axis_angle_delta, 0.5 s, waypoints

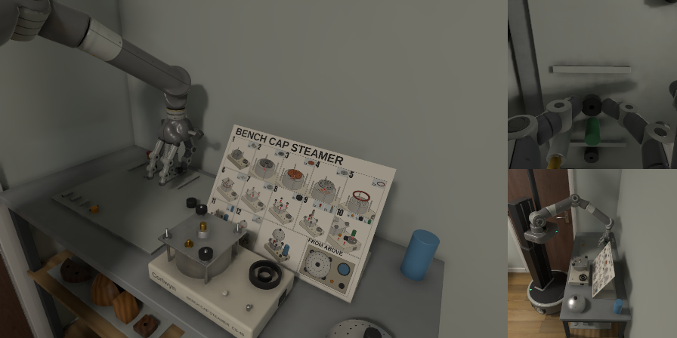R 603 392 860, 0 0 -100, -91 -41 0, 22, tips 0 -25 175, 30 101 174, 0 21 178, -30 96 176. Base. Camera 282 -511 1342, 51 73 -45, 84 -54 7

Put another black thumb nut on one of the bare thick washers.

position: -0.8 -2.1 2.4; gripper: 0.7; thumb: 0.0 1.0 -0.3; index: 0.0 -0.6 0.2; middle: 0.0 -1.6 -0.6; ring: 0.0 -0.1 0.1
base: 0.0 0.0 0.0
